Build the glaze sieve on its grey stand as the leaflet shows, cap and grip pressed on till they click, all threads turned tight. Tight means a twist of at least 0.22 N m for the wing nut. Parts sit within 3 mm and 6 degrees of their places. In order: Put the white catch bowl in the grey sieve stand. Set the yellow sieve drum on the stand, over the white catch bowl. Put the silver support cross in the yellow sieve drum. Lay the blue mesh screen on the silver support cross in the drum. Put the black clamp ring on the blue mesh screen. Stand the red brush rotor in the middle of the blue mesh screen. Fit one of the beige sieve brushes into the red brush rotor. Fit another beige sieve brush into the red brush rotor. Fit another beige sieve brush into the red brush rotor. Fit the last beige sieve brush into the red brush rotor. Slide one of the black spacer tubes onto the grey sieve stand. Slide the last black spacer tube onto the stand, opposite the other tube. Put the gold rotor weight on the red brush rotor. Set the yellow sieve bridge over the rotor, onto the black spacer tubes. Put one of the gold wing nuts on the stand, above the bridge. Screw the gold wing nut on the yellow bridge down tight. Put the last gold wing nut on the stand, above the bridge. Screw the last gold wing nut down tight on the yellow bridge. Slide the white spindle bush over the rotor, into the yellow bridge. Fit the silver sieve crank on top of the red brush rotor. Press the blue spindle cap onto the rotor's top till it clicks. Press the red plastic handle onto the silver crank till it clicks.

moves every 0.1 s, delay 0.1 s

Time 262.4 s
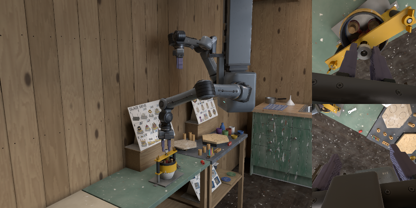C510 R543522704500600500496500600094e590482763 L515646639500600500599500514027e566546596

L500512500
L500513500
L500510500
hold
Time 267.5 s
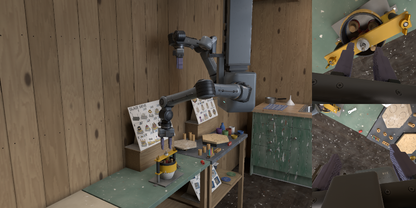C510 R543522704500600500496500600094e590482763 L516641640499600499596501528037e567544595

L505500508500481500500
L505500507500481500500
L504500508500481500500e499500501
L505500507500481500500e499501501
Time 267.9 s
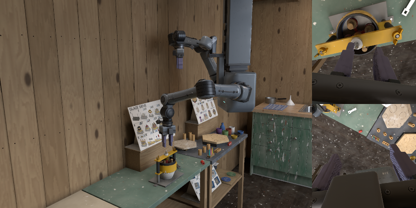C510 R543522704500600500496500600094e590482763 L518640644499600499584501555037e567545596

L505500507501481500500e500501500
L504500507501481500500e498496504
L504500508500481500500e498493504
L505500508500481500500e498498503
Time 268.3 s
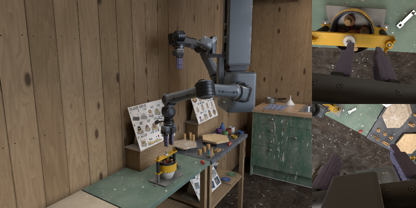C510 R543522704500600500496500600094e590483763 L520640647499600500564501577037e566544597

L505501507500481500500e498502502
L504501507500481500500e498503502
L504501507500481500500e498503502
L505502507500481500500
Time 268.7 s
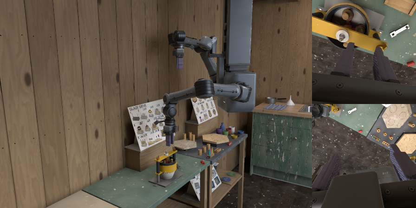C510 R543522704500600500496500600094e590483763 L522641650499600499539501592037e565545598

L504501508501482500500e498499503
L505501508501482500500e498495504
L505501507500481500500e497497505
L505502507500481500500e497499505
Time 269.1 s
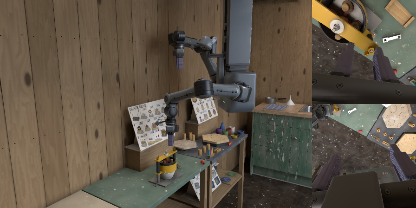C510 R543522704500600500496500600094e590482763 L524641653499600500511500599037e564544599

L504502507500481500500e498502502
L504501507500481500500
L504501508500481500500
L505501508500481500500
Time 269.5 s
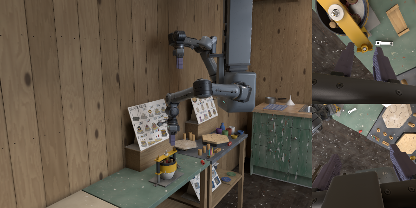C510 R543522704500600500496500600094e590482763 L526642657499600500481500598037e563546600

L505501508500481500500e498501502
L504501507500481500500e497493506
L504501507500481500500e497494506
L504501507501481500500e498499504
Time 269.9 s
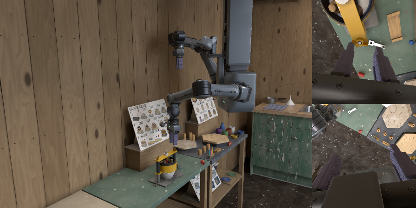C510 R543522704500600500496500600094e590482763 L528642660499600499454500589037e562544602

L505502508501482500500
L505502507500482500500
L505506507500481500500
L504510508500481500500
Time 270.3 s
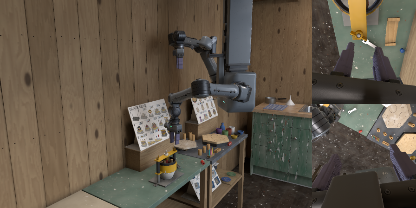C510 R543522704500600500496500600094e590482763 L530643663499600500430500572037e561546603

L504515508500481500500
L504518507500481500500
L505521507500481500500
L504524507500481500500
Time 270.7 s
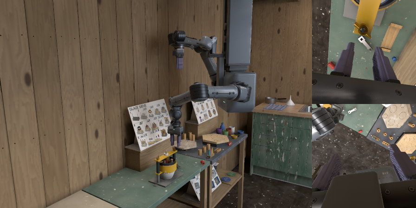C510 R543522704500600500496500600094e590482763 L532650666499600499412500548037e559553606

L504525507501481500500
L505525508501481500500
L505525508500481500500e495516509
L505525508500482500500
